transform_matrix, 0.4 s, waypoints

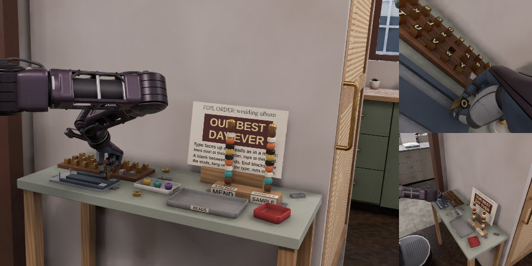R 487 -119 33, 0 0 -100, 100 -4 0, 5, tips 13 27 104, 15 52 105, 5 38 53, -9 36 47, -18 35 43. Base. Camera -624 -905 462, 89 39 -21, 41 -91 5
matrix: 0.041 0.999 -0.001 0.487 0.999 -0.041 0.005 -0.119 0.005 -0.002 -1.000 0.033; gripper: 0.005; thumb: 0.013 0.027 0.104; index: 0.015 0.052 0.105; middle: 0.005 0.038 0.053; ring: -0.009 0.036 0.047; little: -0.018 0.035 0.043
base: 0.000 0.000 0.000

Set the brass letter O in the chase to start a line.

matrix: 0.050 0.999 -0.002 0.486 0.999 -0.050 0.006 -0.123 0.006 -0.002 -1.000 0.027; gripper: 0.000; thumb: 0.016 0.044 0.099; index: 0.016 0.038 0.099
